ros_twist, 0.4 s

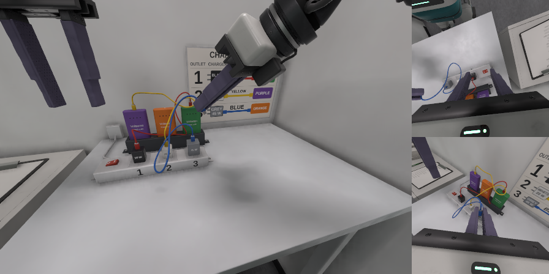R 468 -15 194, 52 56 -64, 73 -68 0, 11. L 421 210 215, -1 0 -100, 0 100 0, 59. Base. Head -3 26. Camera 162 -5 262, 90 -5 -44, -5 -100 0

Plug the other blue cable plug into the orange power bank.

right_twist: {linear: {x: 0.085, y: 0.121, z: 0.008}, angular: {x: 0.48, y: -0.55, z: -0.45}}
right_gripper: {position: 0.000}
left_twist: {linear: {x: 0.000, y: 0.000, z: 0.000}, angular: {x: 0.00, y: 0.00, z: 0.00}}
left_gripper: {position: 0.059}
cmd_vel: {linear: {x: 0.000, y: 0.000}, angular: {z: 0.000}}
head: {pan: 0.00, tilt: 0.00}
